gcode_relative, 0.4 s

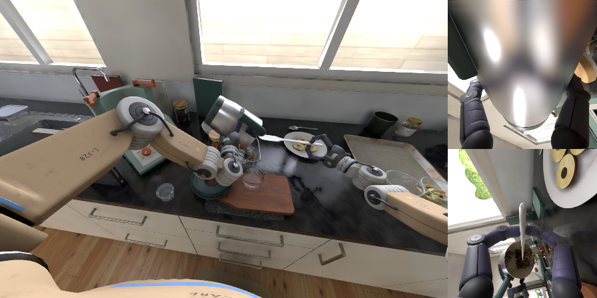R 678 -218 127, 76 64 -10, -21 10 -97, 3, tips 0 -9 127, 0 10 132. L 605 116 217, 98 17 7, -3 53 -85, 126, tips 0 79 143, 0 -72 147. Base. Head 14 43. Camera 101 20 560, 70 18 -69, 25 -97 0

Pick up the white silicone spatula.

T1 G91 G1 X5.7 Y8.3 Z-2.1 A-0.4 B-1.1 C-1.4 S0.0
T2 G91 G1 X-0.2 Y-0.9 Z1.4 A1.1 B0.1 C0.0 S119.6
